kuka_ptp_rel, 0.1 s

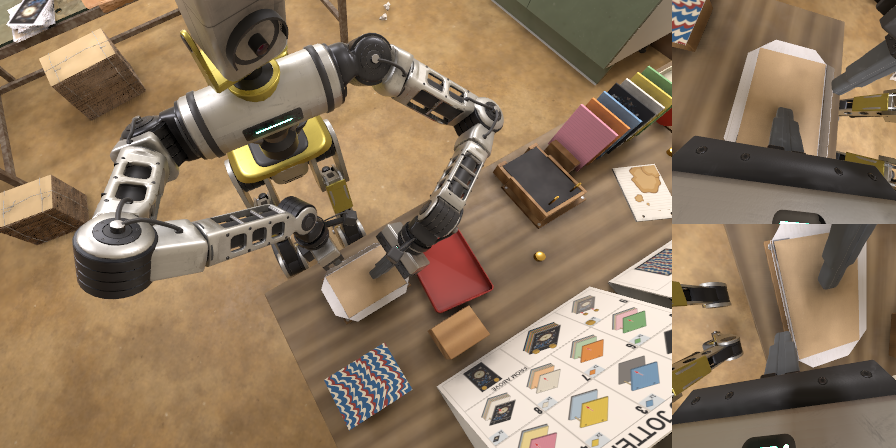R joints 117 9 -126 126 -106 46 24, 327 10 50, 24 19 -95, 96 10 26, 0. L joints 43 49 -52 116 84 -66 147, 395 83 48, 7 -64 -76, -99 -10 0, 0. Torso joints 371. Base. Camera 551 -19 806, -38 8 -92, 40 91 -8

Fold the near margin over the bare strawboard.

R: PTP_REL {A1 -1.07, A2 1.78, A3 0.37, A4 -2.77, A5 6.94, A6 -1.12, A7 -8.12}
